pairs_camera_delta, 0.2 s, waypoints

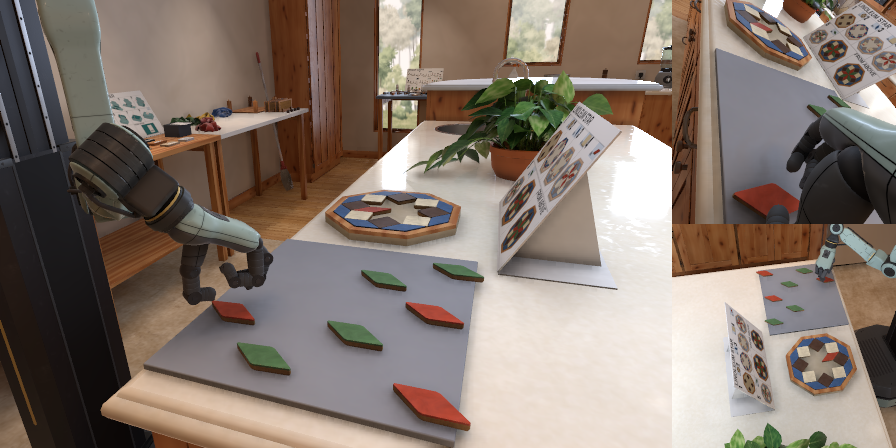R -160 109 673, 3 93 36, 85 -21 48, 25, tips 22 25 129, 22 87 131, 8 52 89, -14 48 80. Base. Camera 1297, -3 -93 -36

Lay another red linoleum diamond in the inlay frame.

position x=+0 y=+12 z=+4 rotation rx=-0.4 ry=+0.6 rz=+0.0 grip=+1 thumb thumb_x=+0 thumb_y=+0 thumb_z=+0 index index_x=+0 index_y=+0 index_z=+0 middle middle_x=+0 middle_y=+1 middle_z=+0 ring ring_x=+0 ring_y=+0 ring_z=+0 | base forward=+0 left=+0 turn_left=+0.0
